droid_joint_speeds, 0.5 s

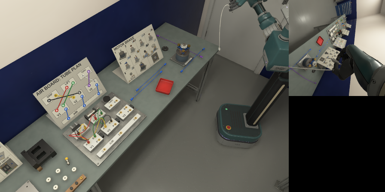R joints 129 52 -67 113 100 -89 -7, 420 -122 1325, 55 -26 -80, 44 90 1, 2, tips 19 34 106, 18 57 108, 7 45 62, -10 43 56, -22 42 51. Torso joints 655. Base. Camera 791 1278 2100, 8 -61 -79, -99 -14 0

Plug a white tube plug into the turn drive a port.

[-0.04, -0.55, -0.23, -0.01, -0.50, 0.18, 0.38, 1.00, 0.002, 0.017, -0.009, 0.004, -0.013, -0.007, 0.000, 0.000, 0.000, 0.000, 0.000, 0.000, 0.000, 0.000, 0.000, 0.002, 0.000, 0.000, 0.000]
